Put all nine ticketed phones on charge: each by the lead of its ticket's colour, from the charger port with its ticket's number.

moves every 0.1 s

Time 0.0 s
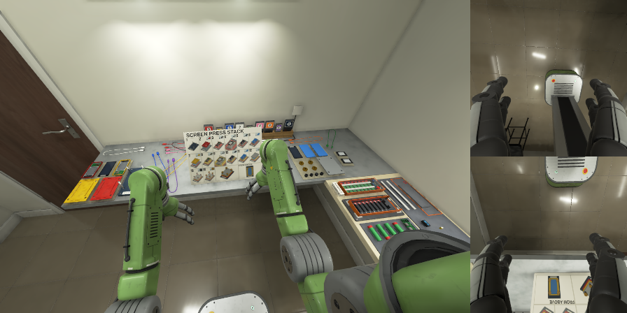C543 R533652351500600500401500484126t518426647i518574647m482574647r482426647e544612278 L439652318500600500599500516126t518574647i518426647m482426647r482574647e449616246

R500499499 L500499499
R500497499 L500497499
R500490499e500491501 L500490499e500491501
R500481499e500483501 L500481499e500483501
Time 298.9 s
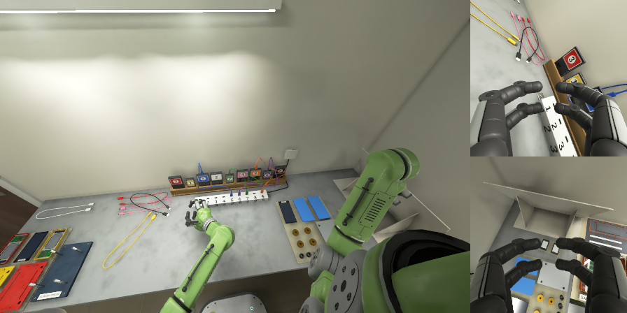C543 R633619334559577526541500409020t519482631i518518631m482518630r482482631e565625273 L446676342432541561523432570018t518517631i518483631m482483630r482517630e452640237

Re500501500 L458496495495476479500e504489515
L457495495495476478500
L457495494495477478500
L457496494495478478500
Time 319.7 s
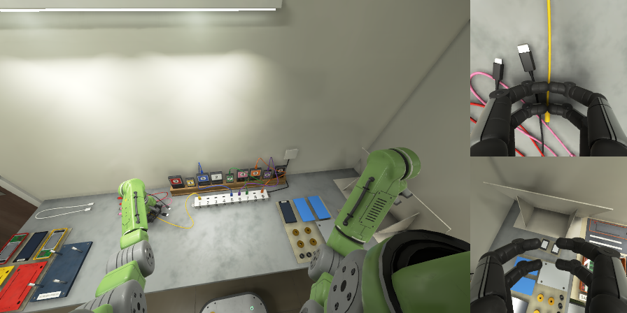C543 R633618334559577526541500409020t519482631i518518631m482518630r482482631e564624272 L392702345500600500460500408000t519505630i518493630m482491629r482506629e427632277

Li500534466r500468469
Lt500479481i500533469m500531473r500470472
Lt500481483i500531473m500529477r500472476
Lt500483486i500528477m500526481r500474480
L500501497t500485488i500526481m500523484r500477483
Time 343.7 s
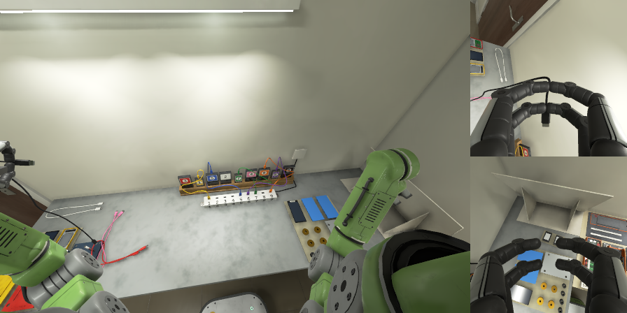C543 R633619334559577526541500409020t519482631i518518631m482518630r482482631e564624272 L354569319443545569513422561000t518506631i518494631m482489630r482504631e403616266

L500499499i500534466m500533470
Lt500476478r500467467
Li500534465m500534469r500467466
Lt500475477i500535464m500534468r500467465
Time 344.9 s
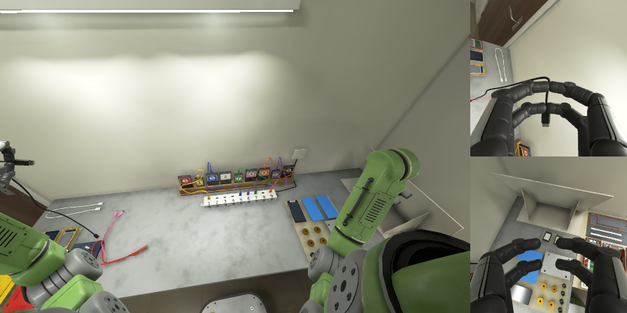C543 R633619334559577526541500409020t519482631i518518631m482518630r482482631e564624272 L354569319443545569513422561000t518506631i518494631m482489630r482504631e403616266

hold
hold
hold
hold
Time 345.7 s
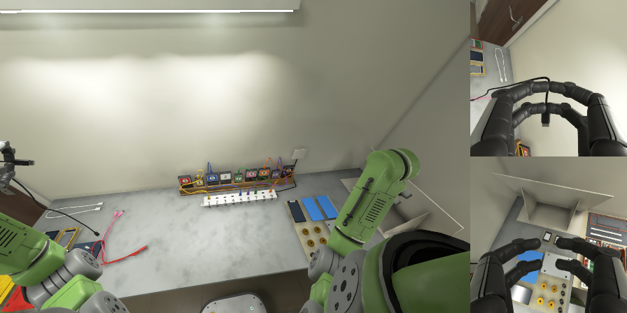C543 R633619334559577526541500409020t519482631i518518631m482518630r482482631e564624272 L354569319443545569513422561000t518506631i518494631m482489630r482504631e403616266

hold
hold
hold
hold
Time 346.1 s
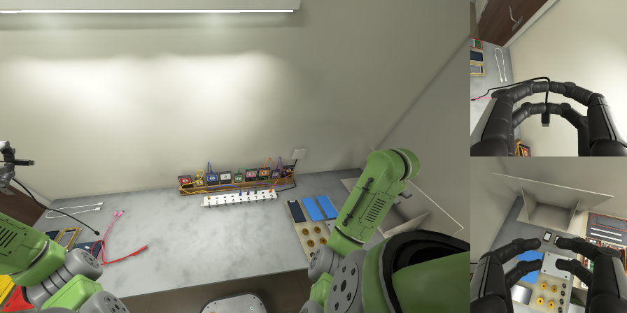C543 R633619334559577526541500409020t519482631i518518631m482518630r482482631e564624272 L354569319443545569513422561000t518506631i518494631m482489630r482504631e403616266

hold
hold
hold
hold
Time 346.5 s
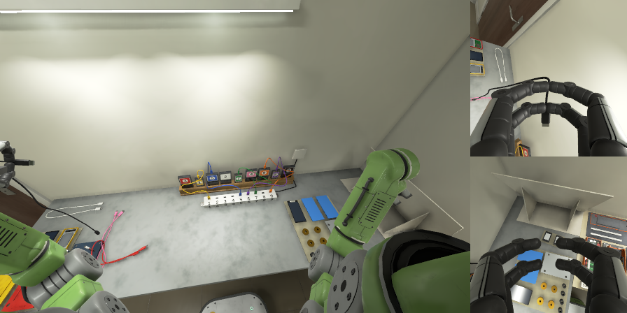C543 R633619334559577526541500409020t519482631i518518631m482518630r482482631e564624272 L354569319443545569513422561000t518506631i518494631m482489630r482504631e403616266

hold
hold
hold
hold
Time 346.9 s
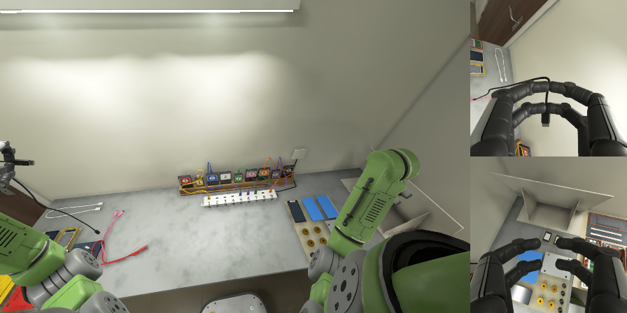C543 R633619334559577526541500409020t519482631i518518631m482518630r482482631e564624272 L354569319443545569513422561000t518506631i518494631m482489630r482504631e403616266

hold
hold
hold
hold
hold
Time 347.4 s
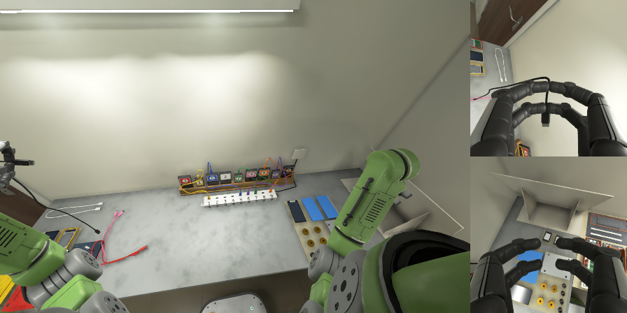C543 R633619334559577526541500409020t519482631i518518631m482518630r482482631e564624272 L354569319443545569513422561000t518506631i518494631m482489630r482504631e403616266

B500497500
B499487500
B499473500
B498459500
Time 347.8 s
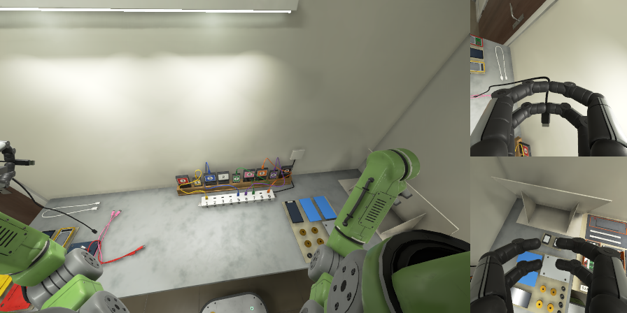C543 R635618334559576526541499409020t519482631i518518631m482518630r482482631e566624273 L355570319443545569512422561000t518506631i518494631m482489631r482504631e404616267

B498449500
B497443500
B497442500
B497446500
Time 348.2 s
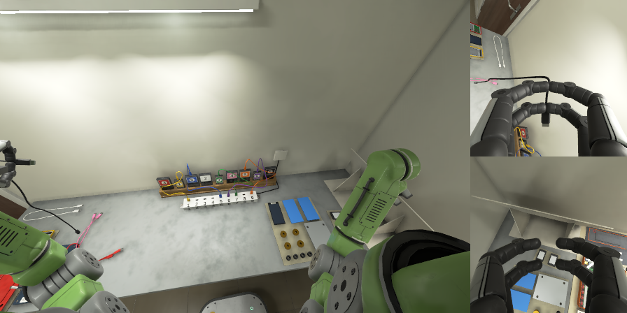C543 R633620334558577526541500409020t519482631i518518631m482518630r482482631e560624272 L354568319443544569514422561000t518506631i518494631m482489630r482504631e398616266

B498453500
B499464500
B499478500
hold
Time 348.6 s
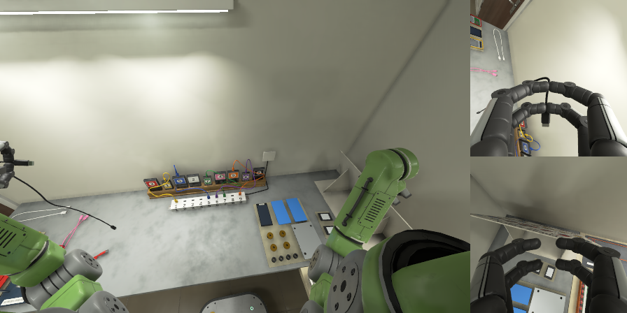C543 R632619334558577526541500409020t519482631i518518631m482518630r482482631e562624272 L353568319443544569513422561000t518506631i518494631m482489631r482504631e400616266

hold
hold
hold
hold
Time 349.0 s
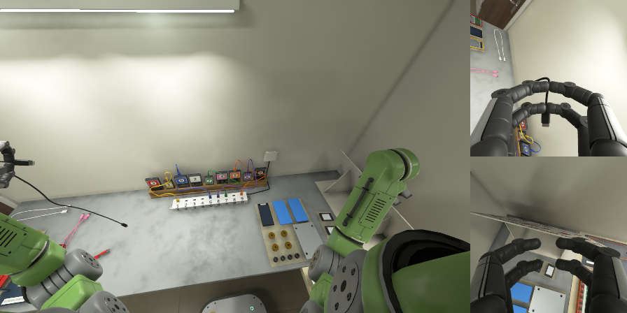C543 R634618334559576526541499409020t519482631i518518631m482518630r482482631e566624273 L354570319443545569513422561000t518506631i518494631m482489631r482504631e404616267

hold
hold
hold
hold
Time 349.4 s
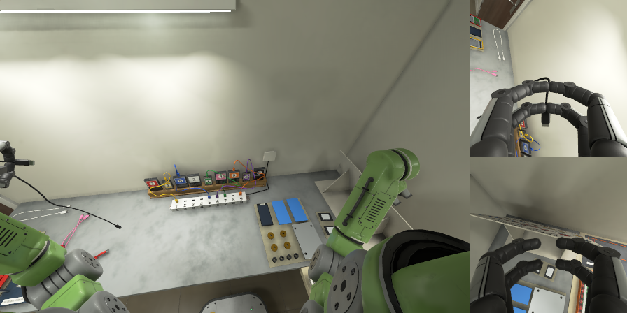C543 R633619334559577526541500409020t519482631i518518631m482518630r482482631e564624272 L354569319443545569513422561000t518506631i518494631m482489631r482504631e402616266

hold
hold
hold
hold
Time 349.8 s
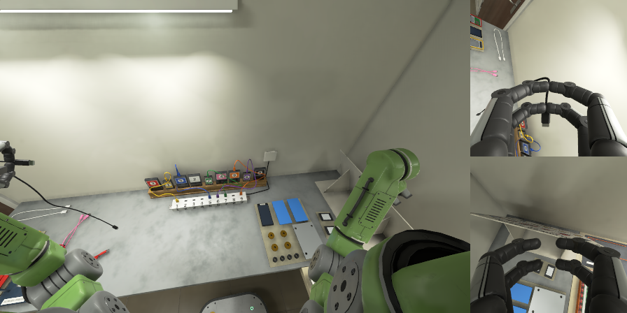C543 R633619334559577526541500409020t519482631i518518631m482518630r482482631e565624272 L354569319443545569513422561000t518506631i518494631m482489631r482504631e403616266

hold
hold
hold
L502499499
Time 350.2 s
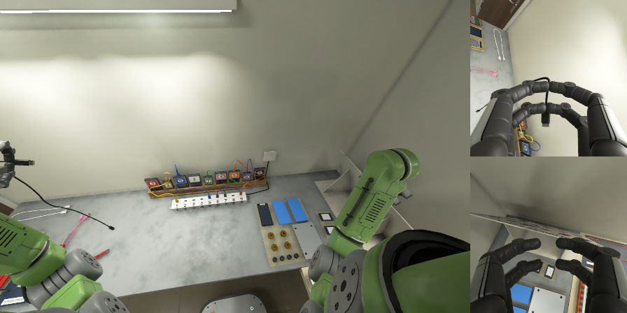C543 R633619334559577526541500409020t519482631i518518631m482518630r482482631e564624272 L354569319443545569513422561000t518506631i518494631m482489631r482504631e403616266

L511500499501498500500
L523501499503496499500
L538502499505494498500
L551502500505493497500
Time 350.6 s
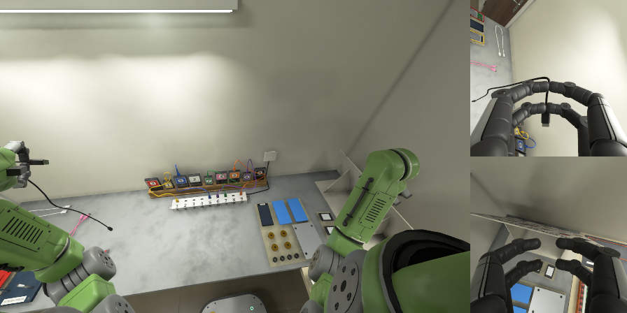C543 R633619334559577526541500409020t519482631i518518631m482518630r482482631e565624272 L363570319440543568509420559000t518506631i518494631m482489630r482504631e410618268

L560502501506492496500
L565502501506492496500
L566503501505493495500
L565503500505494495500
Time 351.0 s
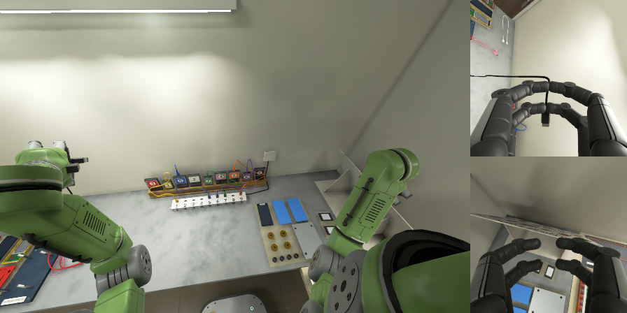C543 R633619334559577526541500409020t519482631i518518631m482518630r482482631e564624272 L391571320435541564497414552000t518506631i518494631m482489630r482504631e432621271

L564502499505495495500
L564502499505495495500
Re500501500 L564502499505496496500e549500481
L565502499506498497500
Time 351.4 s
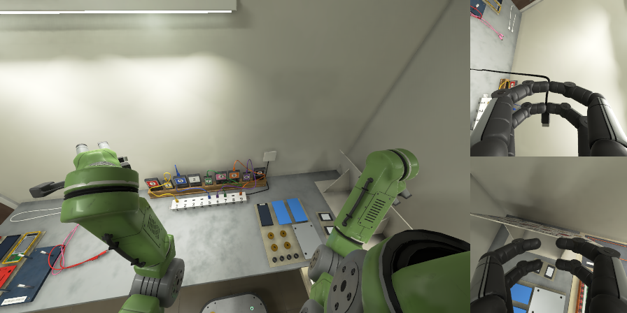C543 R633620334559577526541500409020t519482631i518518631m482518630r482482631e564625272 L417572320433540563489411545000t518506631i518494631m482489630r482504631e454623267

L565502499506498497500
L565504500505498497500
L564506503505498497500
L564509505505498497500
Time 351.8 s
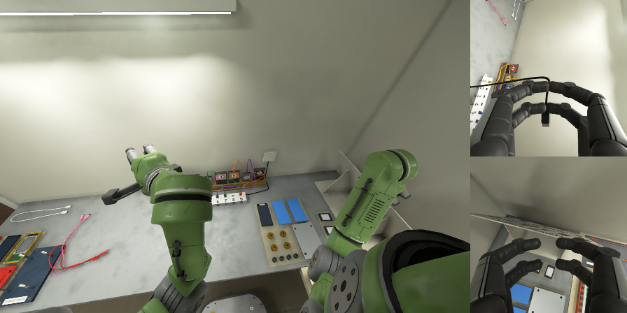C543 R633620334559577526541500409020t519482631i518518631m482518630r482482631e564625273 L444575321433537564485408537000t518506631i518494631m482489630r482504631e469624261

L562515506504497496500
L561521507504497496500
L557528510504496496500
L553534512504496496500
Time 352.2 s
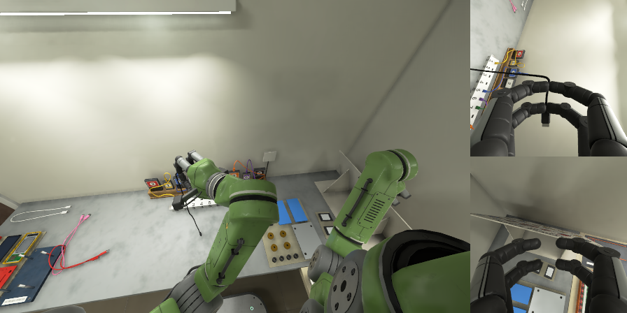C543 R633620334559577526541500409020t519482631i518518631m482518630r482482631e564625273 L468584324431536562478407530000t518506631i518494631m482489630r482504631e478625258

L545542515503494497500
L536549518502494499500
L525555521499494503500
L515558523496495507500
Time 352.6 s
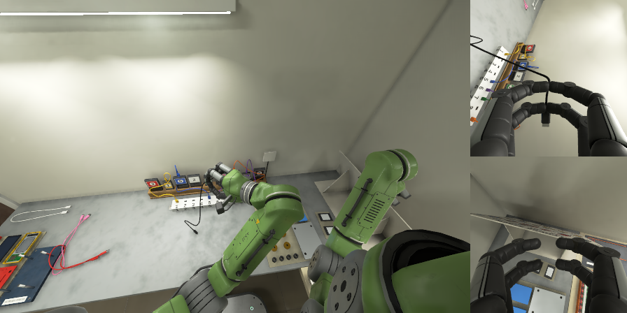C543 R633620334559577526541500409020t519482631i518518631m482518630r482482631e564625273 L481605332425534556478406527000t518506631i518494631m482489630r482504631e480629258

L507559525492498513500
L503558526490501519500
L504552526490505523500
L507545524491510525500
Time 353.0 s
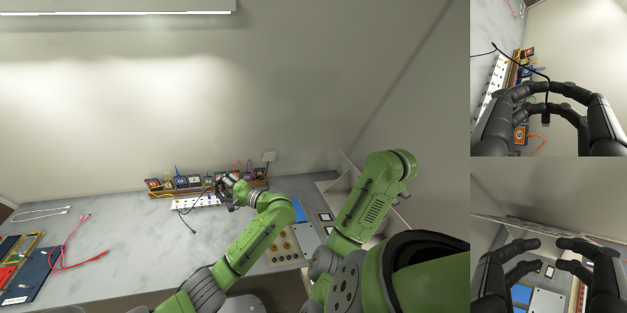C543 R633620334559577526541500409020t519482631i518518631m482518630r482482631e564625272 L484626343418519554504408539000t518506631i518494631m482489630r482504631e479634260

L511538519492513526500
L513533514492516526500
L516529511492517524500
L517527510492518523500
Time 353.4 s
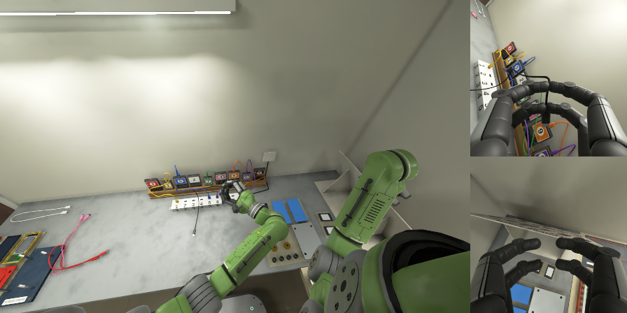C543 R633620334559577526541500409020t519482631i518518631m482518630r482482631e564625272 L490639350428498569544422544000t518506631i518494631m482489630r482504631e476639257

L517526510492519523500
L516527511491520524500
L512528514491519524500
L508530518491518523500
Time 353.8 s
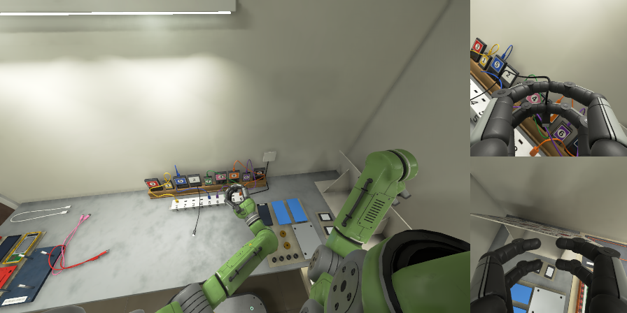C543 R633620334559577526541500409020t519482631i518518631m482518630r482482631e564625272 L496651356450487586576447537000t518506631i518494631m482489630r482504631e471643253

L504533522490518523500
L501534524490518524500
L498535524490517524500
L496535523490516523500
